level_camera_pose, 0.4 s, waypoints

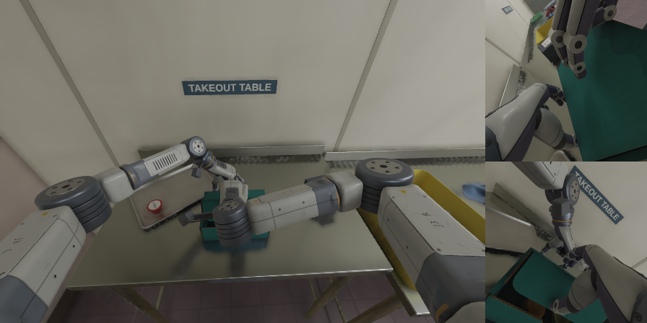R -42 474 376, -1 93 36, -5 -36 93, 75, tips 15 -1 124, 24 90 125, 6 89 125, -10 40 62, -21 39 59. L -61 549 489, 0 100 -6, -99 0 -12, 70, tips 15 -4 125, 23 -89 125, 6 -89 125, -10 -40 66, -22 -39 60. Camera 616, 0 63 77, 100 0 0
R490618344499593536495464593075t500500500i500500500m500500500r500500500l500500500 L485637372500600494401500488070t500500500i500500500m500500500r500500500l500500500

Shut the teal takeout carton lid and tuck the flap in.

R490620346499593536495464593057t500512501r500501507 L485638372501600493401500487070t500500499i502501500l500501499
